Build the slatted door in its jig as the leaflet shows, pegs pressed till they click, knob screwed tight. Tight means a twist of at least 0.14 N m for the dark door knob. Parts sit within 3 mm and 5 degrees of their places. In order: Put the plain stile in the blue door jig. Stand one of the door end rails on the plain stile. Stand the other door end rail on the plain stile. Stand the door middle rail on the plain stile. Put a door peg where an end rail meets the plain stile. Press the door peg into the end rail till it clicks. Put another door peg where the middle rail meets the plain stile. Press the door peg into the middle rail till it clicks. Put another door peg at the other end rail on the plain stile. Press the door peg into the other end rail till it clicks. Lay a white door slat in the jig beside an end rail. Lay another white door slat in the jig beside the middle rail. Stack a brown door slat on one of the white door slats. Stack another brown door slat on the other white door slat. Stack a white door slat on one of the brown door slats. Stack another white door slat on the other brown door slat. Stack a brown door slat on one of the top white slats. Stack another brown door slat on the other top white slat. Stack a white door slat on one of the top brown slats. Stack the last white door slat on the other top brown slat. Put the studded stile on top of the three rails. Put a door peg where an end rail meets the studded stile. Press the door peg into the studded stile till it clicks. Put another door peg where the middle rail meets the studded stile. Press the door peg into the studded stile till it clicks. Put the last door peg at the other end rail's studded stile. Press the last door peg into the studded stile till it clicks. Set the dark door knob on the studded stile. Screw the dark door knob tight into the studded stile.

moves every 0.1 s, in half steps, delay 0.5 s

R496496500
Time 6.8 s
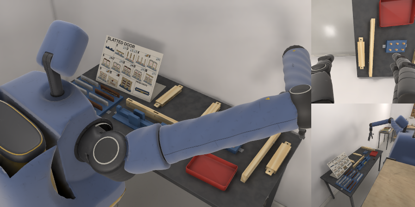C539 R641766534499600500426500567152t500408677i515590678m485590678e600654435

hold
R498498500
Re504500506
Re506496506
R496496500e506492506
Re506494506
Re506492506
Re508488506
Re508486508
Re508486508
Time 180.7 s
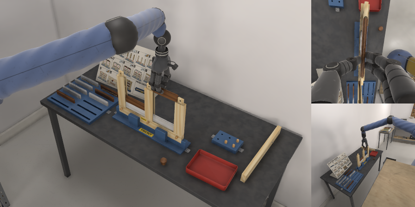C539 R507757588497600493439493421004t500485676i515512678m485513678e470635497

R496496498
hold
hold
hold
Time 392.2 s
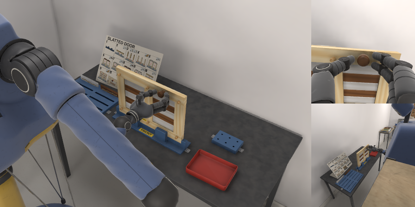C539 R505757576560501580580499440047t500466677i515537678m485533678e503730416

R440536426e478492466
R448536436
R462530452e472500470
R474520470e468506470
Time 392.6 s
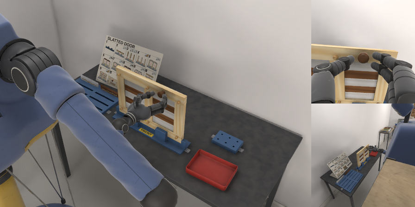C539 R501758571560501580580499440047t500465677i515534678m485534678e502729414

R484510484e478502478
hold
hold
hold
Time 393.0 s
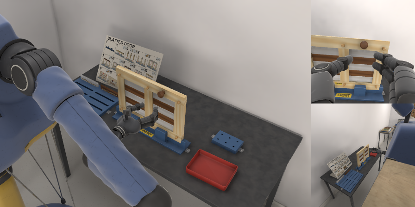C539 R490765556560501580580499440054t500461677i515538678m485538678e496728406

hold
hold
hold
hold
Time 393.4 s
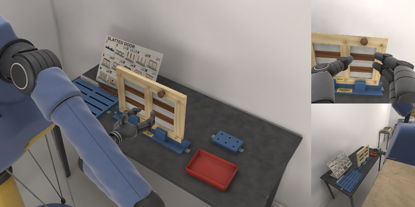C539 R488767553561501580580499440054t500461677i515538678m485538678e492729403

hold
hold
hold
hold
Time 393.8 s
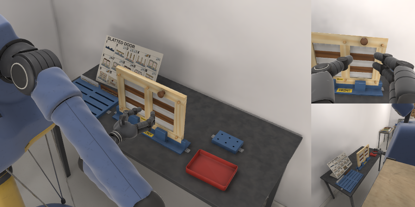C539 R488767554561501580580499439054t500461677i515538678m485538678e492729403

hold
hold
hold
hold
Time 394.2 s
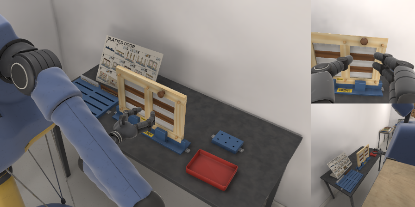C539 R488767554561501580580499439054t500461677i515538678m485538678e492729403

done
